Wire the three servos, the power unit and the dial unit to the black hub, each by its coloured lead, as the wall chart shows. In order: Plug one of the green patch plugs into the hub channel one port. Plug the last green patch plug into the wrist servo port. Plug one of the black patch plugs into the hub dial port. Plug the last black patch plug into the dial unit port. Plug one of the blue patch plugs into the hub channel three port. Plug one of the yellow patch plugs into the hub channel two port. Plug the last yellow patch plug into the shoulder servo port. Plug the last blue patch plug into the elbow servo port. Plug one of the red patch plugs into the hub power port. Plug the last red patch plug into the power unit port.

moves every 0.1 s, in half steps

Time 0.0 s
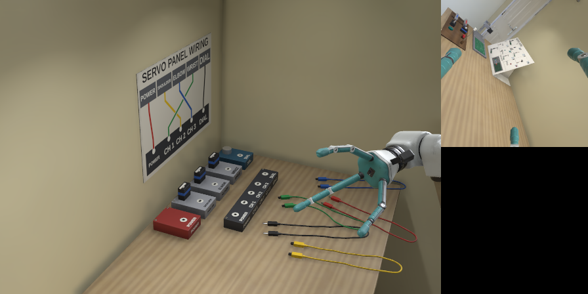C527 R550636465422507438440468573175t500404700i583548700m417548700e647704474

R498498497
R498492497
R497478492502500499500e508476494
R497460490e513450488
R498440487504500499500e516428481
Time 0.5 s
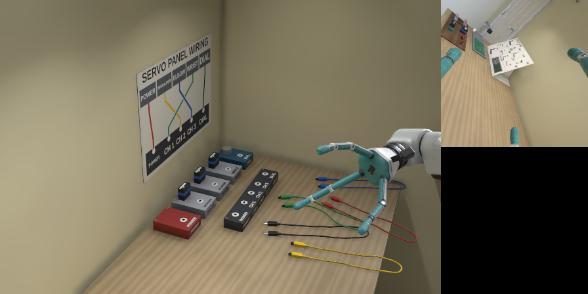C527 R550633465422507438439468573175t500404700i583548700m417548700e648701473

R497428490e512418479
R498428497e506418478
R497434500e505424476
R497442500e503430473
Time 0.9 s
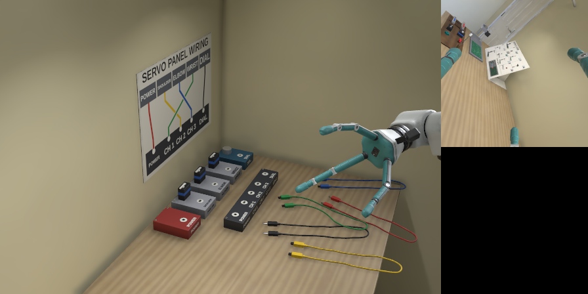C527 R550622464422508438439467572175t500404700i583548700m417548700e649688470

R497446500e503434473
R497446500e500436473
R498446501e500436473
R497448502498500501500e497436472
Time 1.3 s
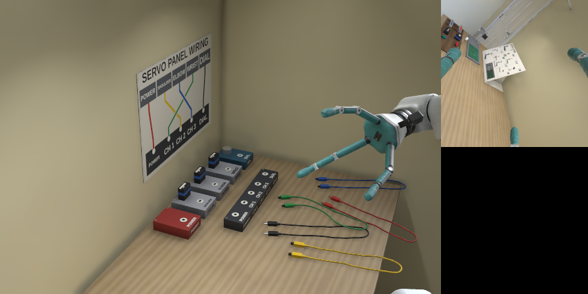C527 R550613464422508438439467572175t500404700i583548700m417548700e649677466

R498458504497500500500e498442470
R498472504e497456472
R499488506
hold
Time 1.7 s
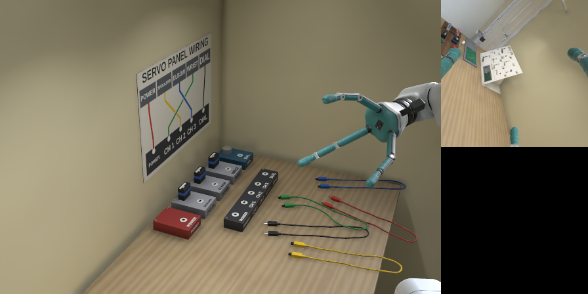C527 R550608465422507438439468573175t500404700i583548700m417548700e649669462

hold
hold
hold
hold
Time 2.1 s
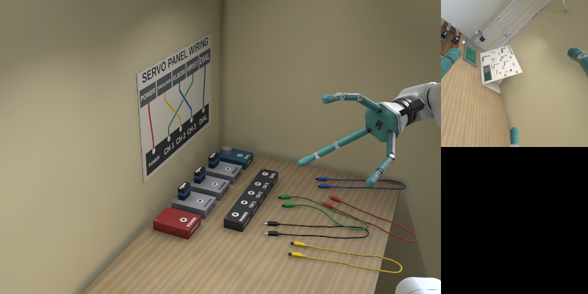C527 R551608466422507438439468573175t500404700i583548700m417548700e649669461

hold
B500499503
B499496510
B499492518
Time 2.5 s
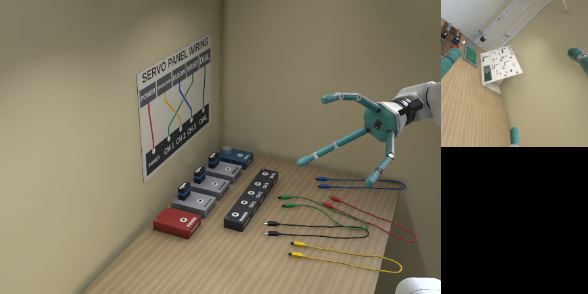C527 R550608465422507437439468572175t500404700i583548700m417548700e648669462

B498488526
B498485533
B497482540
B497479548
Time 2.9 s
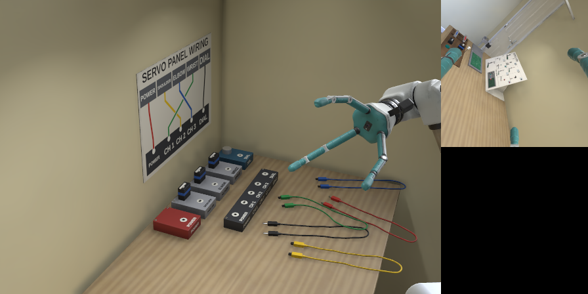C527 R546608460428507430432468566175t500404700i583548700m417548700e644669466

R498498497 B497476555
B497473560
B497470566
B497468571
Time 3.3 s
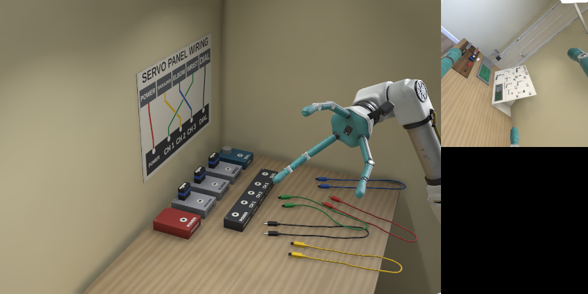C527 R539608451441507419422468554175t500404700i583548700m417548700e634669473

B496467576
B496465579
B496463582
B497462585
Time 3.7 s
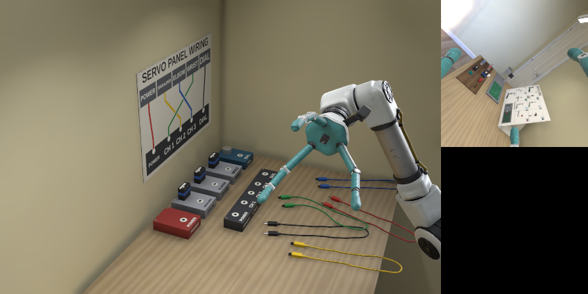C527 R533608438458507409413468537175t500404700i583548700m417548700e620669480

B497462587
B496461588
B496461588
B496461587
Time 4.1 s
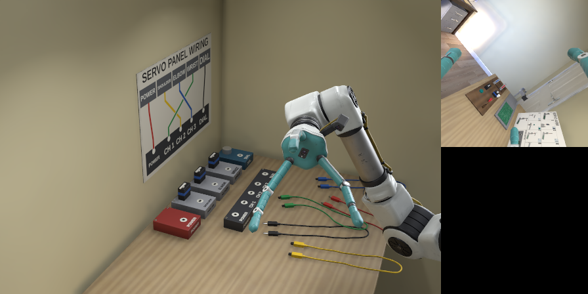C527 R529608419485507401406468512175t500404700i583548700m417548700e603669483

B497462586
B497463584
B497464581
B496465578
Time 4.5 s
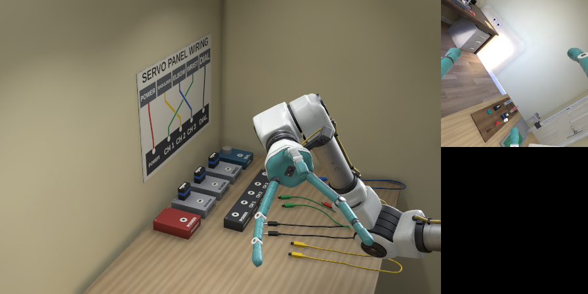C527 R530608402510507401406468489175t500404700i583548700m417548700e587669482

B496467574
B496469569
B497472564
B497474559
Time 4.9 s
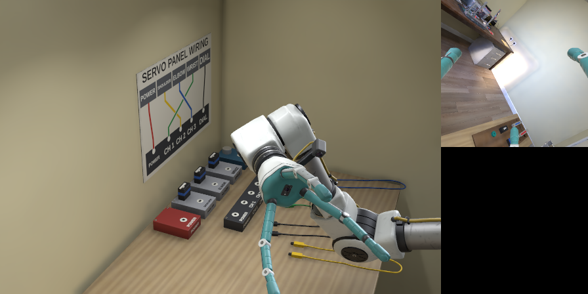C527 R535608388530507405410468470175t500404700i583548700m417548700e573669478

B497477552
B497480545
B498483538
B499487531
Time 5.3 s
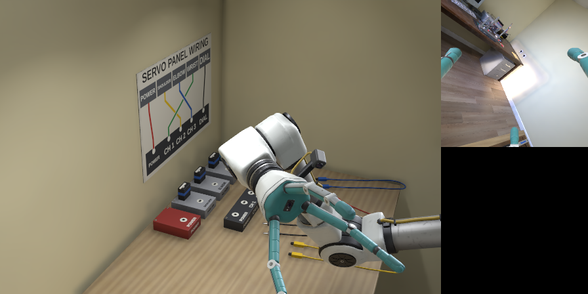C527 R539608380542507410415468458175t500404700i583548700m417548700e565668474

B499490523
B499494515
B499497507
hold
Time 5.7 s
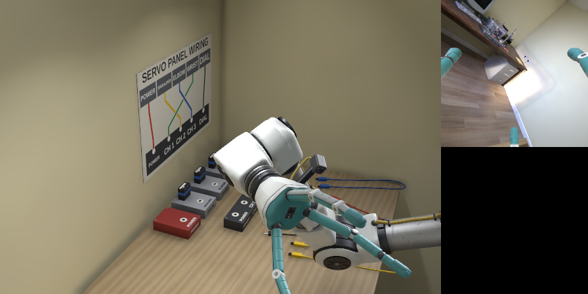C527 R540608377547507412417468454175t500404700i583548700m417548700e562668472

hold
hold
Rt500505500i496498500m504498500
Rt500507500i493496501m507496501
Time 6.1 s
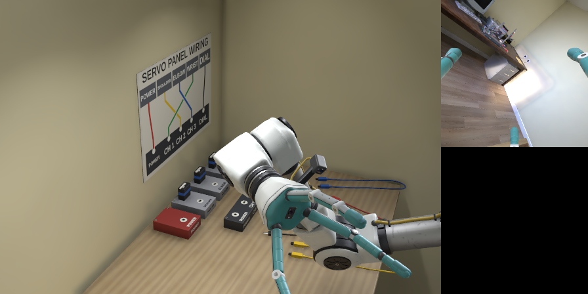C527 R540608377546507412417468454175t500405700i582547700m418547700e562669472

Rt500525506i478488506m522488506
Rt500525505i479488505m521488505
Rt500525504i478487504m522487504
Rt500516501i478487502m522487502
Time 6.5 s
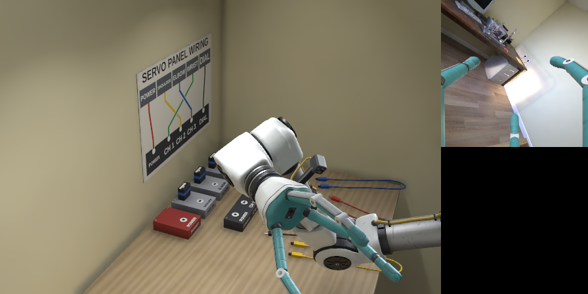C527 R540608377546507412417468454119t500435705i557533705m443533705e562669472

Rt500514500i478487501m522487501
Rt500510498i479488499m521488499
Rt500508498i479488498m521488498
Rt500508498i483490497m517490497
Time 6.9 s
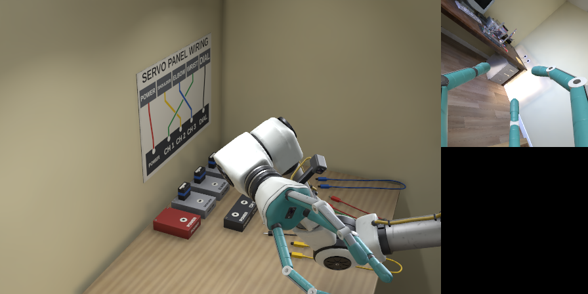C527 R540608377546507412417468454065t500451704i529517705m471517705e562669473

Rt500510497i487492496m513492496
Rt500509497i491495496m509495496
Rt500507497i494497497m506497497
hold
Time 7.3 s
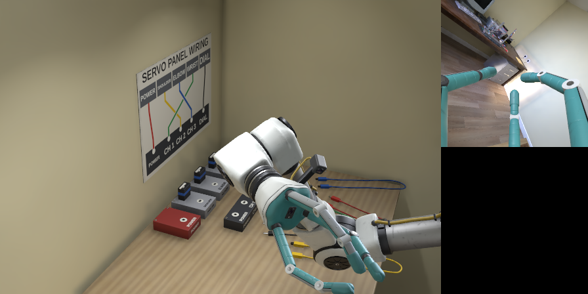C527 R540608377546507412417468454035t500463700i515509700m485509700e562669473

hold
R502498496
R504496495
hold
R504496495
R504498495
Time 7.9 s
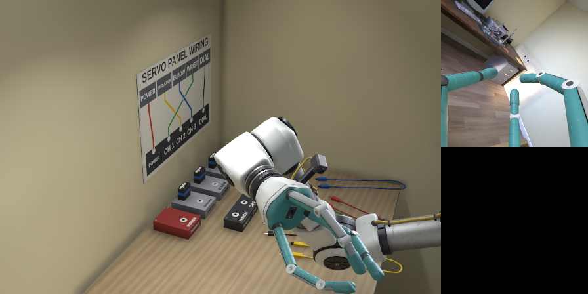C527 R541608376546507412417468454032t500464699i513508700m487508700e562668472

hold
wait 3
R499498498
R496496501500504497500
R494496505500508497500
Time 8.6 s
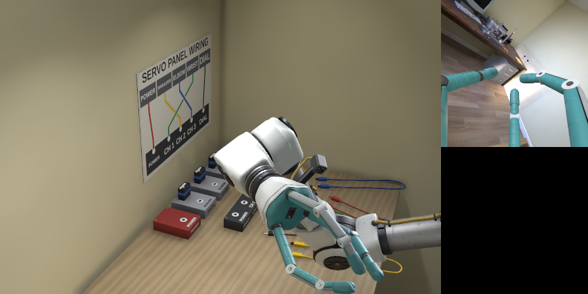C527 R540608377546507411417468455032t500464699i513508700m487508700e562668472

R489494508501512494500
R484492512500514493500
R479490515500518490500
R475490520499520488500
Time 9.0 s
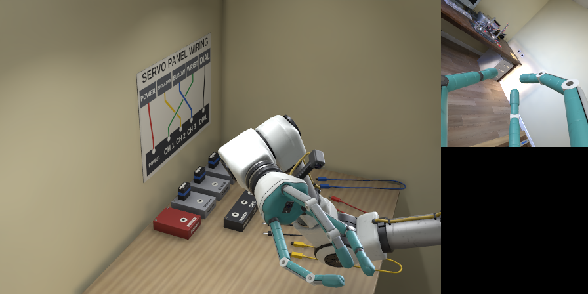C527 R537607379538505408412472462032t500464699i513508700m487508700e564669475

R472488526499524486500e520506545
R468486531499528486500e525504551
R464484536498532484500e530504558
R463480542495534484500e534506560
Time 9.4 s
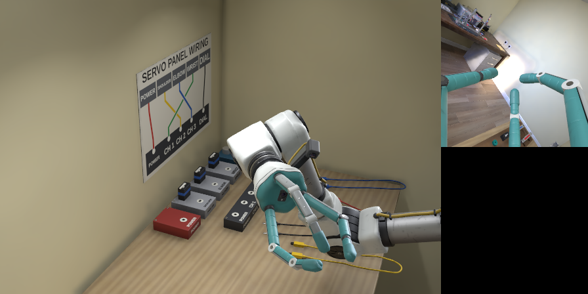C527 R530604384524502403405479476032t500464699i513508700m487508700e567670483

R461478548494536482500e538508562
R458474555491538481500e543506565
R459472562490540480500e548504569
R464468569489542481500e554502574
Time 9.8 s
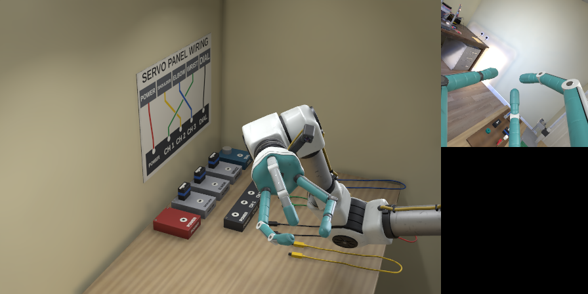C527 R522600393503496400401489497032t500464699i513508700m487508700e573670493

R465464575486542481500e560502575
R472458580483542483500e565498579
R478452585479542485500e572496579
R488450588478540487500e578492579
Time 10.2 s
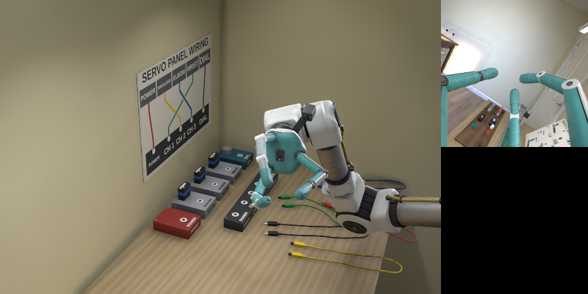C527 R516594405482489402402499518032t500464699i513508700m487508700e583670506

R495450588478538487500e583486580
R502460580481536487500e585478579
R498480568487532482500e587468578
R488512558494528475500e586454573
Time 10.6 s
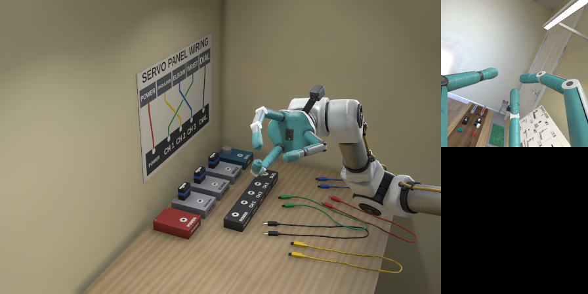C527 R513588421459481411409511540032t500464699i513508700m487508700e597666519

R473548552501524464500e587442572
R460582557507524455500e587432568
R450608571509528449500e592424564
R447624593510532443500e598422560
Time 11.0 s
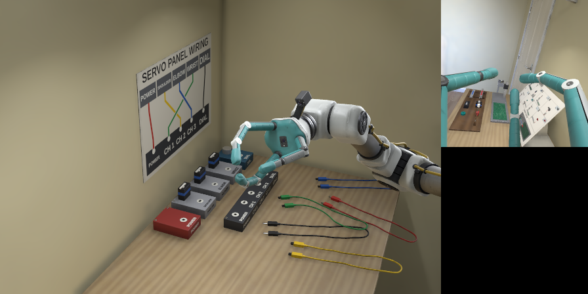C527 R506602431444496417420531552032t500464699i513508700m487508700e610655530

R454632620508536442500e608420553
R465634645504542440500e617422545
R479636669499548441500e627424538
R496634691495552442500e633428529
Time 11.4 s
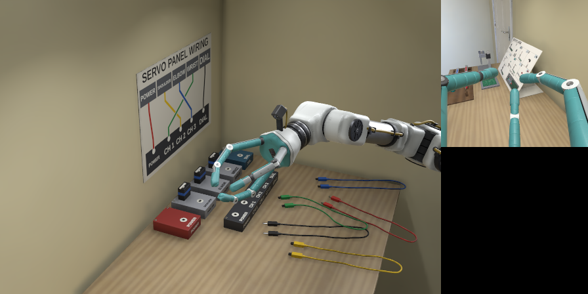C527 R499625456429518432448552568032t500464699i513508700m487508700e628642538

R516632711490558445500e637434519
R537628730484562447500e646440510
R561626743480568453500e650450499
R568618745475570466500e643460489
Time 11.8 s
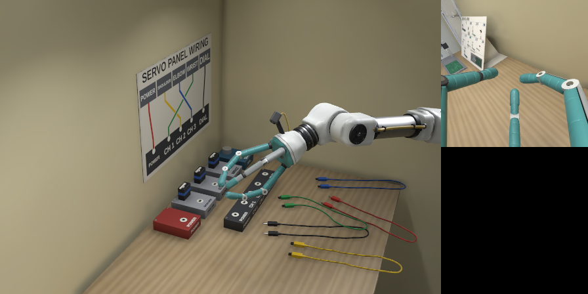C527 R504648495417535456490568572032t500464699i513508700m487508700e652632540

R550596714480560493500e614478486
R519560655489540523500
R489524587503520545500
R477494529511504556500
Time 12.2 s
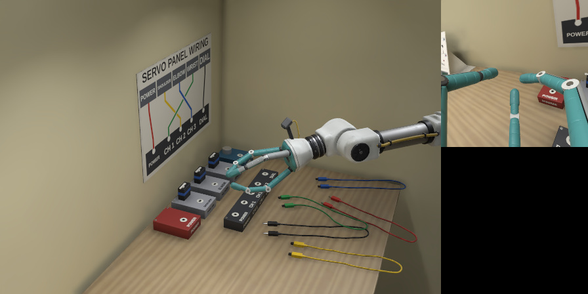C527 R506657521406523473498572569032t500464699i513508700m487508700e666629539

R476466473517492564500
R481440420517478571500
R492410367523464580500e445530510
R512378337532454588500e440526509
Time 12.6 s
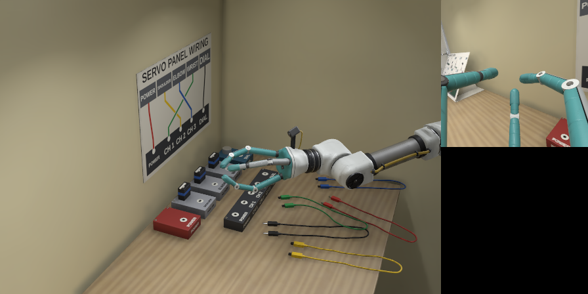C527 R503645509408490463464557574032t500464699i513508700m487508700e661633539

R536356340547452592500e442520505
R555356365563456593500e449510505
R567372394575464589500
R573396414581470587500
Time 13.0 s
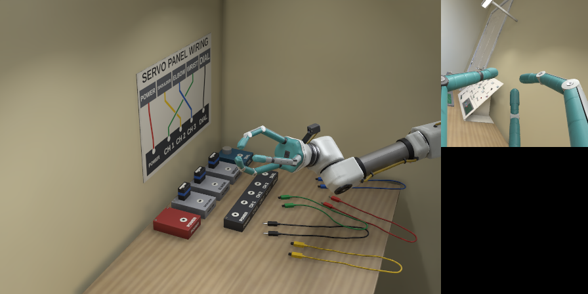C527 R511624489428467439433512573032t500464699i513508700m487508700e654634540

R578426423585474582500
R578458431584474577500
R574488439585474572500
R568516448586472566500
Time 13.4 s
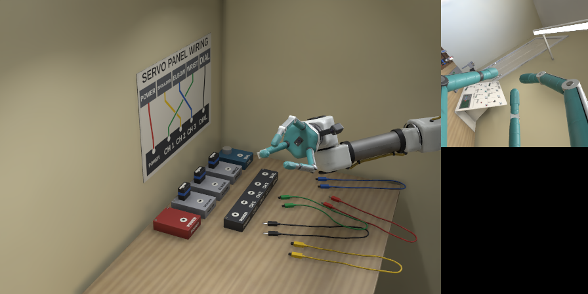C527 R526616474454478414434444550032t500464699i513508700m487508700e651634540

R562540462587472558500
R555562477587474551500
R548578495583474543500
R539588513582476537500
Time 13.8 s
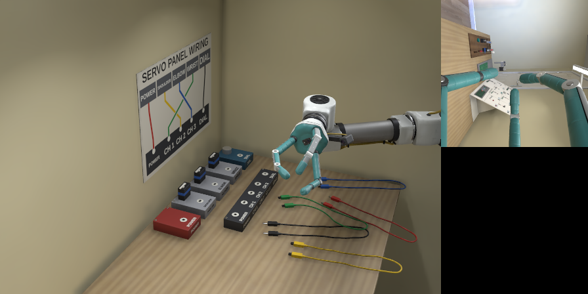C527 R535626470468506406448415512032t500464699i513508700m487508700e649633541

R531596532581476530500
R524598550579478524500
R520596565577480518500
R515592578575484512500
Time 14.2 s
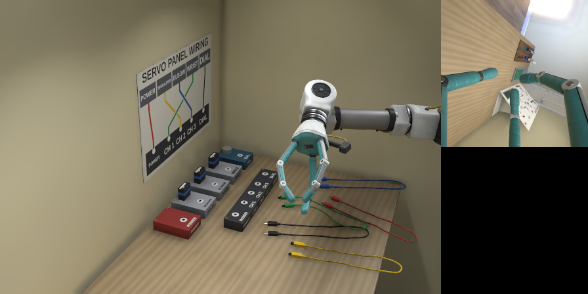C527 R540647479476546415464414464032t500464699i513508700m487508700e646631541

R513586592573486509500
R512578601570488504500
R512570608564490500500e484502499
R513560612561494495500
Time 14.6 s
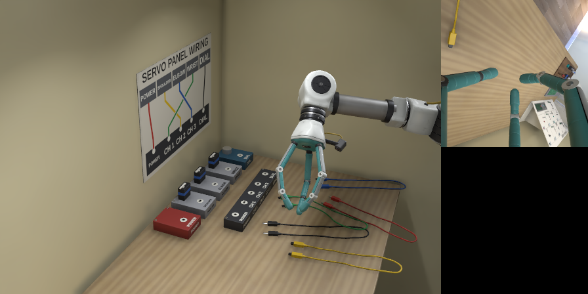C527 R542662497480574436470433432032t500464699i513508700m487508700e644630541

R515550615557496493500
R517540614556498492500
R518532613552500489500
R520524609546502489500
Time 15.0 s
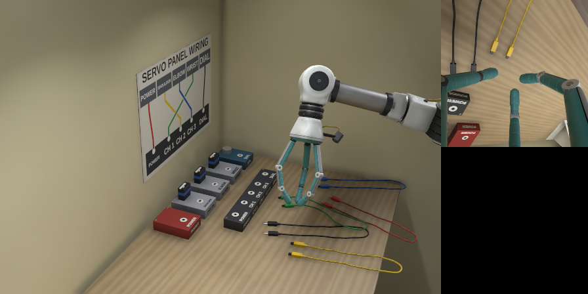C527 R545670517484590460468457416032t500464699i513508700m487508700e643630541

R521518603542504487500
R524510597538504487500
R523506590535504487500
R526502583531504488500
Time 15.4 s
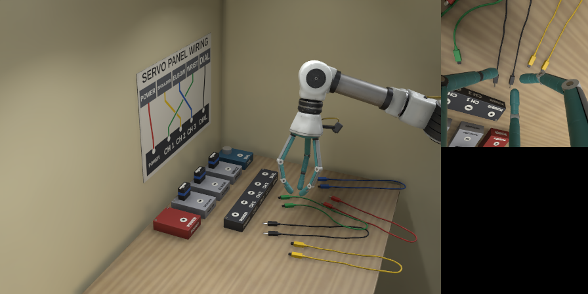C527 R549673535490597479463477410032t500464699i513508700m487508700e642628540

R524498574529506489500
R524496567525506490500
R521494556522506489500
R521494549519506491500
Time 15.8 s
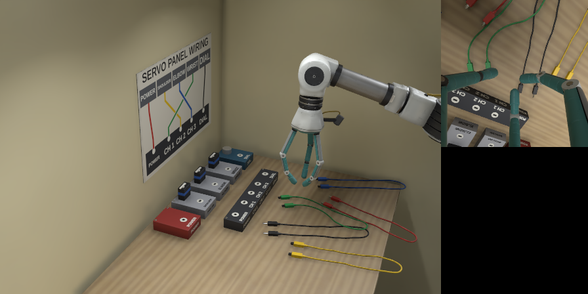C527 R553673547496600492460491409032t500464699i513508700m487508700e641627540

R517494540516504491500
R515494531512504493500
R512494523509502496500
R509496516508502497500
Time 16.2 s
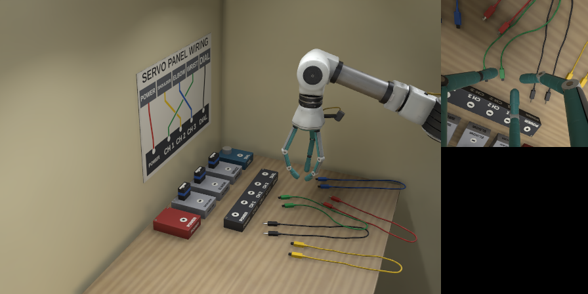C527 R555673552499600498458498409032t500464699i513508700m487508700e640627540

hold
hold
hold
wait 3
R500494497
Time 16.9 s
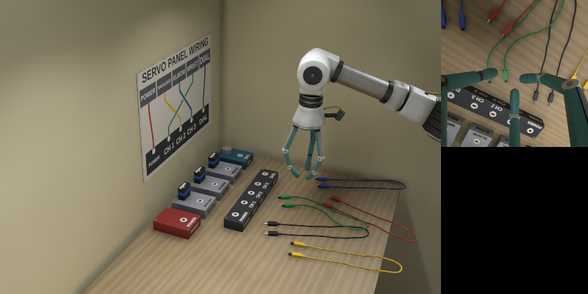C527 R556673554500600500457500410032t500464699i513508700m487508700e641627540

hold
hold
R500496497
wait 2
R498512501500466500500
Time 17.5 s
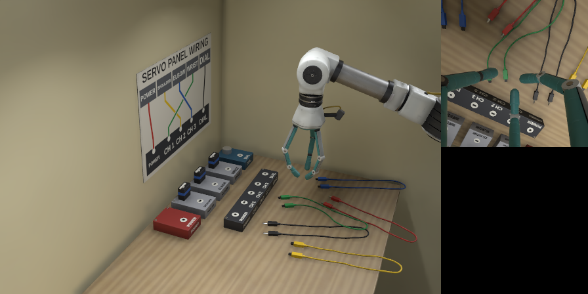C527 R556672554500600500457500410032t500464699i513508700m487508700e640627540

R496524505500432500500
R494536509501402502500
R494538509501392502500
R496536508501390502500
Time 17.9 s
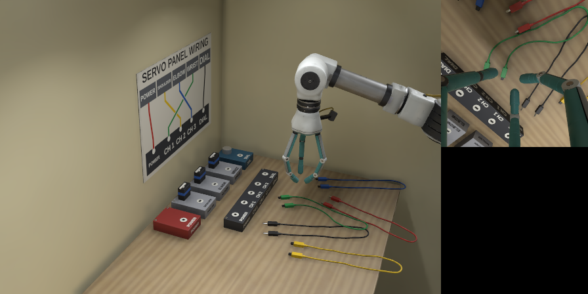C527 R555677555499600500500500400032t500464699i513508700m487508700e641628540

R496534508501390502500
R496534508501390502500
R496534508502388503500
R496534508502388503500
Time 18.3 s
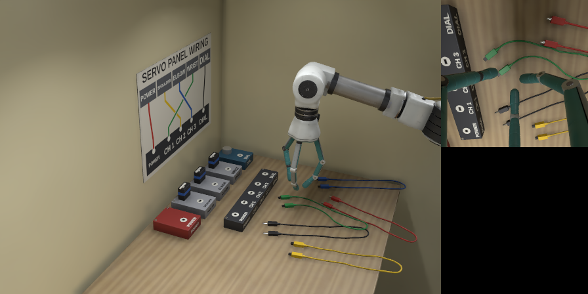C527 R554684557499600500557501418032t500464699i513508700m487508700e641629540

R496534508502388503500
R498534507501388502500
R498534507501388502500
R498538507501388502500
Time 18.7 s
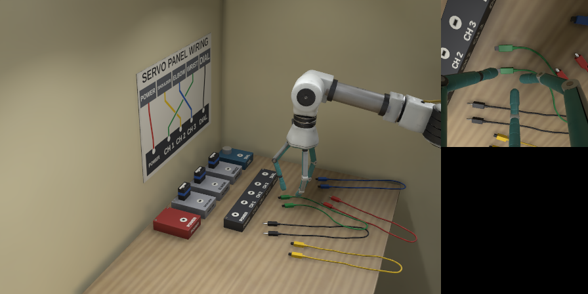C527 R553690558498600499594502467032t500464699i513508700m487508700e641631540

R496536505502394503500
R498528504501424502500
R498514501501458502500
hold
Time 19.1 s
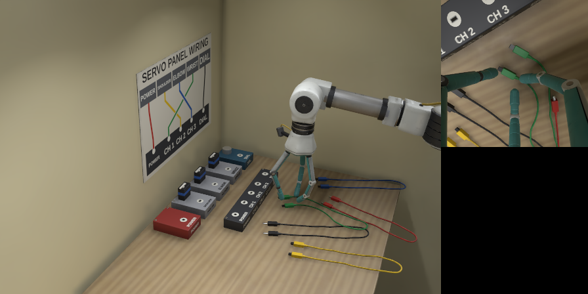C527 R552695559497600499599503514032t500464699i513508700m487508700e641632540

hold
hold
hold
R503506498
R504516499
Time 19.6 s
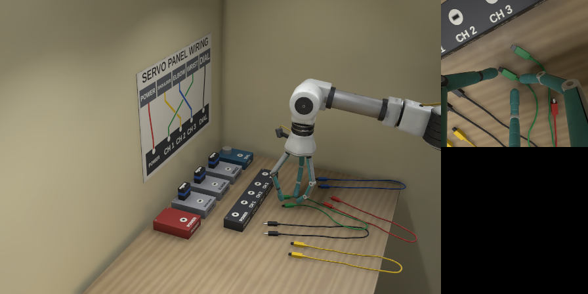C527 R552696559497600499599503516032t500464699i513508700m487508700e641632540

R503522500
R503522500
R502518499
R500514497
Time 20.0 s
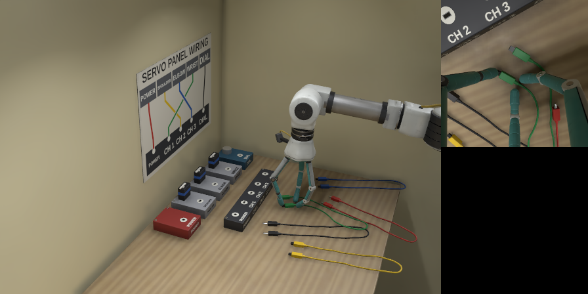C527 R552700560497600499599503515032t500464699i513508700m487508700e642633540

hold
hold
hold
Rt500501501
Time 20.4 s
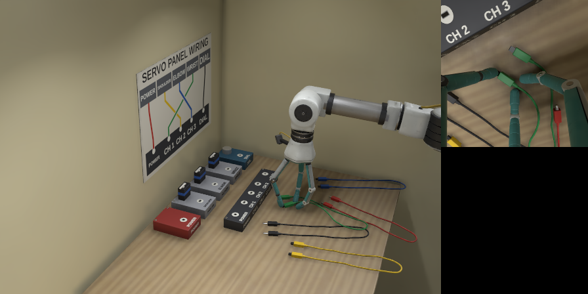C527 R552701560497600499599503515032t500464699i513508700m487508700e642633540

hold
Rt500502501
Rt500502500
R503498498t500501499
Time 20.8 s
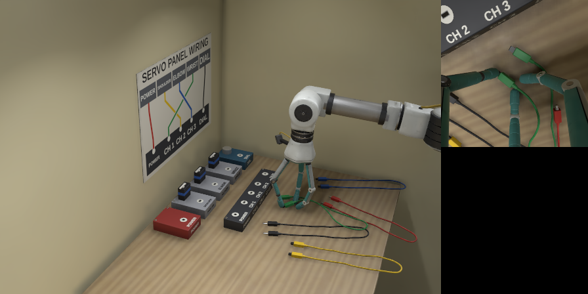C527 R552701560497600499599503515031t500466700i513508700m487508700e642633540

R503500498t500500498
Rt500499498
Rt500498499
Rt500497500
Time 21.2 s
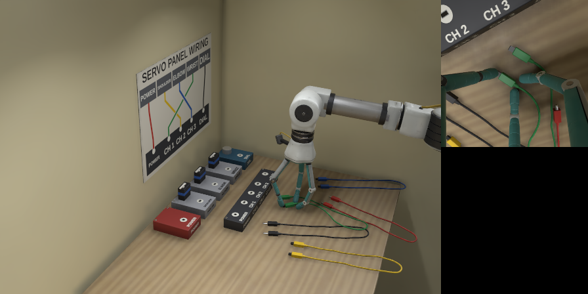C527 R552701560497600499599503515032t500464698i513507700m487508700e642633540

Rt500498501
Rt500500501i500501499m500500499
Rt500502501
Rm499500500
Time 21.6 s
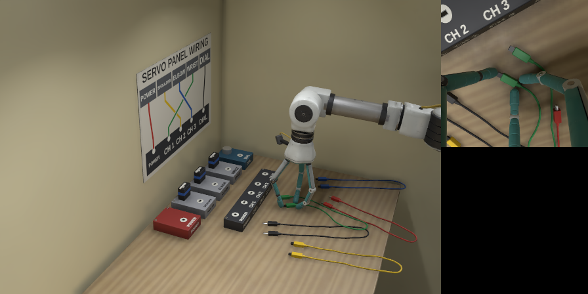C527 R552701560497600499599503515032t500464699i513508699m487508699e642633540

Rt500502501i501501501
Rt500501500
Rm498501502
Ri501500502
Rt500499500i495496502m505498502
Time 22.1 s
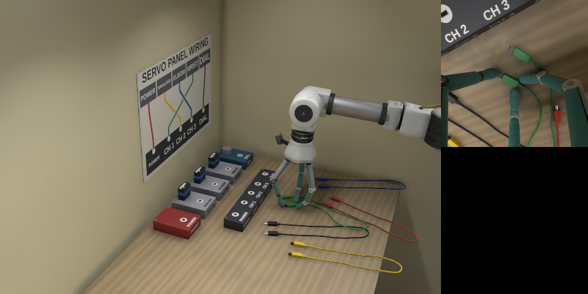C527 R552701560497600499599503515031t500465700i513508700m487507700e642633540

Ri492495502m508496502
Ri492494502m509496502
Ri489493499m512494499
Rt500501500i487492496m514492496
